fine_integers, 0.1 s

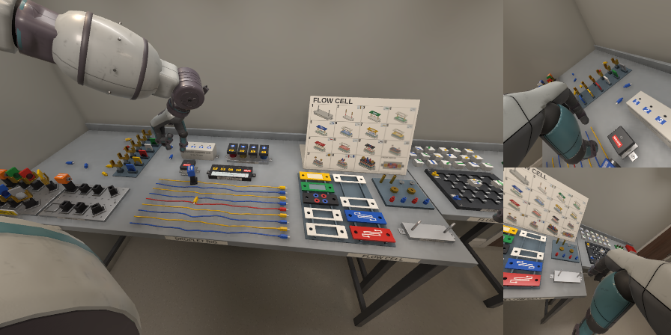R 629 -230 223, 0 0 -100, 100 0 0, 119, tips 21 -14 152, 30 130 154, 6 130 155. L 519 628 156, 1 0 -100, 37 -93 0, 21, tips 22 -29 153, 22 -87 155, 9 -54 93. Base. Head 36 40. Camera 198 50 560, 62 45 -64, 59 -81 0
62931,-22976,22283,22200,22193,-13,11900,2132,-1357,15192,2993,12957,15361,576,13025,15452,51902,62763,15591,30831,5991,209,2096,2154,-2911,15305,2227,-8688,15474,871,-5405,9270,0,0,0,6281,6995

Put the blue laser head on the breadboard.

62884,-23001,22222,22206,22208,-5,11900,2125,-1353,15192,2996,12954,15362,572,13023,15453,51964,60586,14691,29690,10077,-39,2115,2169,-2900,15303,2190,-8717,15474,868,-5396,9271,-11,6,4,6277,6995
